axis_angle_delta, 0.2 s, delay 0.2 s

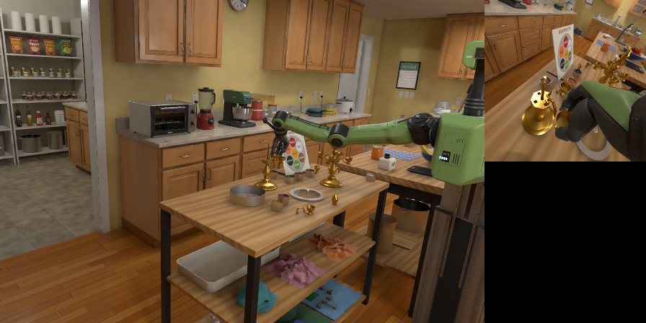R 367 -758 206, 22 -16 -96, -90 -41 -13, 29, tips 15 22 125, 24 65 126, 6 67 125, -10 43 55. Base. Camera 1365 723 640, -46 -85 -26, -88 46 5

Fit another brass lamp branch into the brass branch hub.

position: -0.2 -0.5 -0.7; rotation: -0.04 0.03 1.00 0.8; gripper: 1.4; thumb: 0.1 1.5 -0.3; index: -0.1 -0.7 -0.2; middle: 0.1 -0.7 -0.2; ring: 0.0 0.0 0.0
